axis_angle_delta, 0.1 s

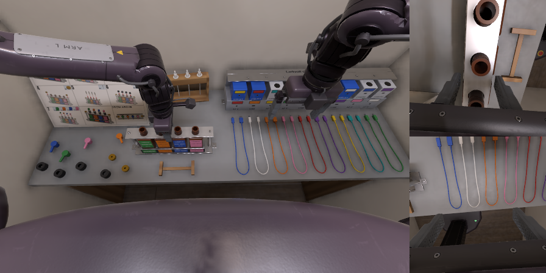R 414 -253 268, 0 0 -100, 0 -100 0, 110. L 448 121 124, 0 0 -100, -100 -1 0, 53. Base. Camera 121 -2 678, 48 -1 -88, -1 -100 0

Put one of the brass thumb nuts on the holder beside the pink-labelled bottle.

right position: 0.0 0.0 0.0
left position: -0.1 0.1 1.6
base: 0.0 0.0 0.0
